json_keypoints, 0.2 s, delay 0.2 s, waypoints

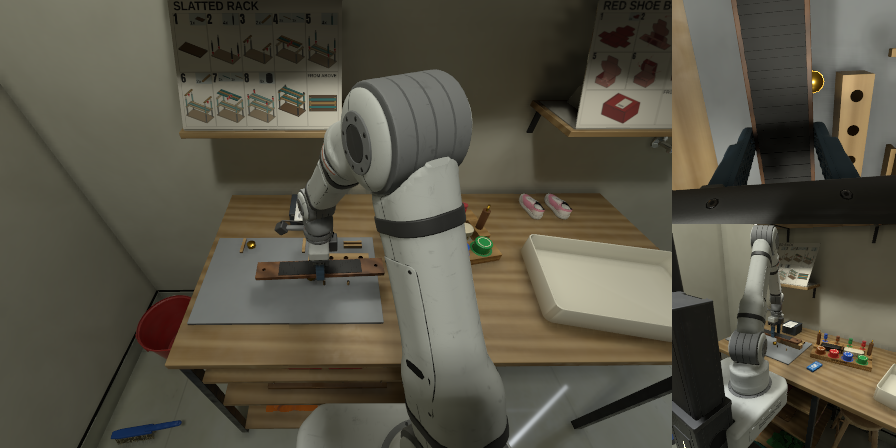R 489 192 107, 0 0 -100, 100 5 0, 51. Base. Head 0 44. Camera 6 150 733, 72 0 -69, 0 -100 0
{"arm": {"points": [489.5, 191.8, 226.9, 453.5, 190.1, 107.0, 524.7, 193.8, 106.8]}, "base": [0.0, 0.0, 0.000], "head": [0.000, 0.767]}

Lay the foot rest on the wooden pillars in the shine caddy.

{"arm": {"points": [534.8, 98.5, 255.8, 504.8, 95.7, 135.8, 564.7, 101.4, 135.8]}, "base": [0.7, 0.0, 0.000]}
